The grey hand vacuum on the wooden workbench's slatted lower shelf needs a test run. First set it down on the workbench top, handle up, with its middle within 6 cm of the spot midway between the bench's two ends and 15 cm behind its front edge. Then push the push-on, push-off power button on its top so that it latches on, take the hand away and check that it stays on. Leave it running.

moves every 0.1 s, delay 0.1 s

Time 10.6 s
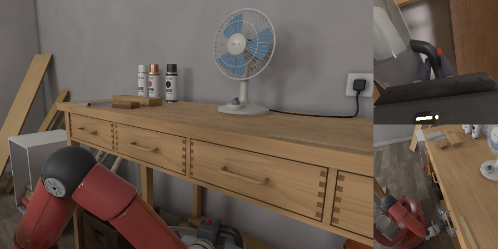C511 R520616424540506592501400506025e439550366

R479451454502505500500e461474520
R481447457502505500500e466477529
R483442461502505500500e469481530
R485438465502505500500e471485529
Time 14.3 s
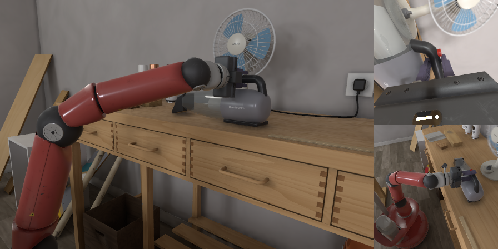C511 R541506448569505573503400504032e420535397

hold
R496500497
R488499489
R482498483
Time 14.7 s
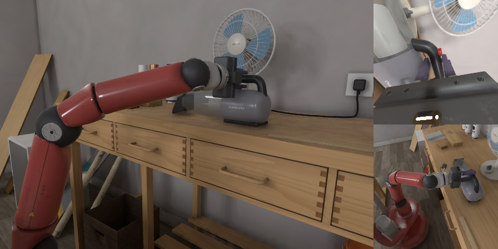C511 R540506447569505573502400505031e420534397

R479498480
R483498484
hold
R498500499
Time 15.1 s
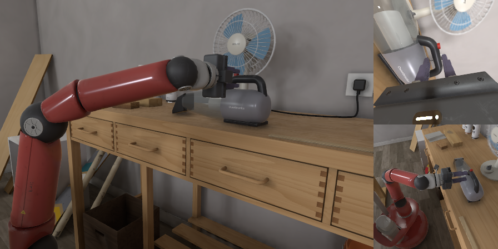C511 R533506440569505572502400505031e411532397

hold
hold
R500490501500500500469
R500481503
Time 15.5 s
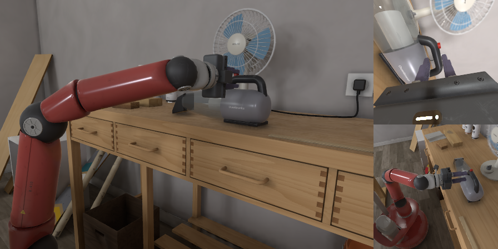C511 R533505440569505572503400505031e411532397

R502477508
R504477513
R506485519
R506495523
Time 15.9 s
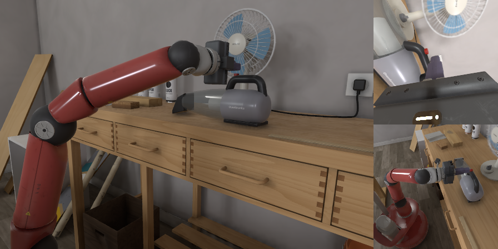C511 R535496444569505572503400505000e417534397

R505502520
R503505514
R502507508
R500508504
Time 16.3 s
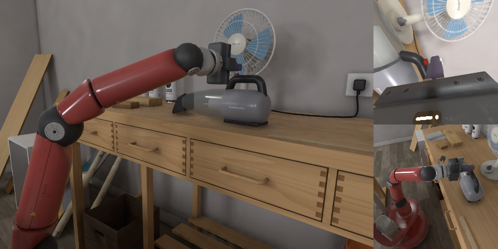C511 R537498451569505572503400505000e420534398

R499509501
R499508500
R499506500
hold
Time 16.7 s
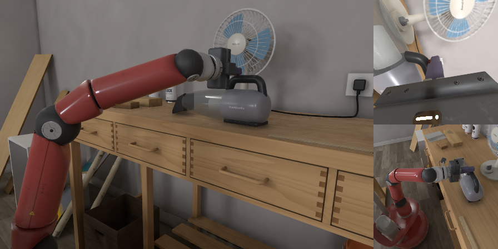C511 R537500452569504572502400504000e419534399

hold
R499497500
R498488499
R493482494
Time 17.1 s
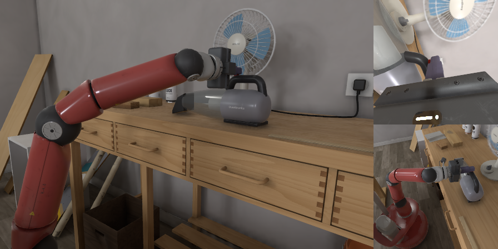C511 R537499452569505573502400504000e419534399

R486482487500500500530
R478486479
R472490473500500500540
R469495469499500500540
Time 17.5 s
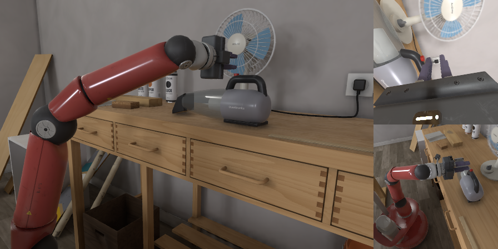C511 R531493445569505572502400504028e416533398

R469498469499500500540
R473499473500500500540
R478499479500500500540
R488500489500500500532
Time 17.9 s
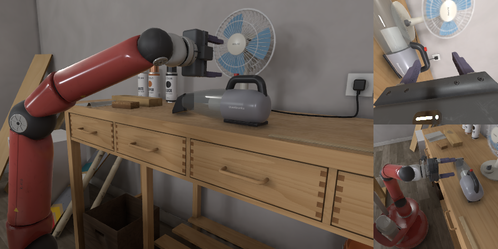C511 R518492432569505572502400505086e403531399

R496500497
hold
hold
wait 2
R500500501
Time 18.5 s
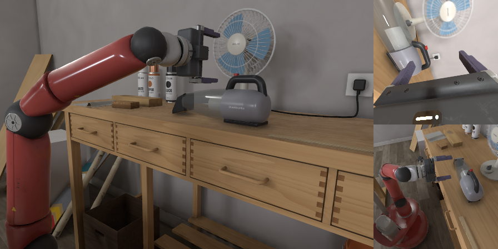C511 R517492430569505572502400505110e401531400

hold
hold
hold
hold
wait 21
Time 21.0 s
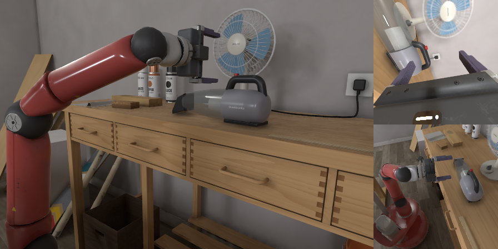C511 R517492430569505572502400505110e401531400

hold
hold
hold
hold
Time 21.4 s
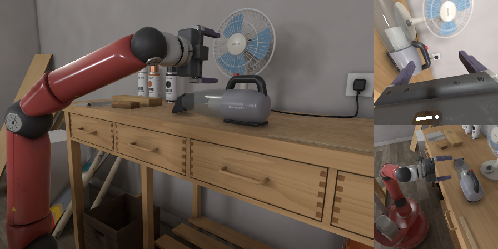C511 R517492430569505572502400505110e401531400

done
